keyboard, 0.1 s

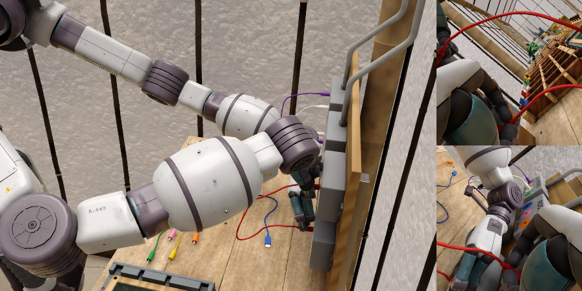R 221 608 807, 38 92 6, 22 -15 96, 0, tips 26 44 134, 27 70 136, 9 56 79. L 225 755 825, 17 79 -59, 24 55 80, 0, tips 28 -44 134, 28 -69 136, 9 -56 79. Base. Camera 872, 0 52 85, 100 0 0

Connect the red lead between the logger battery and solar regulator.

R> a1 thumb 0 -4 2 index -1 4 2 L> a1 thumb 0 4 2 index -1 -4 2
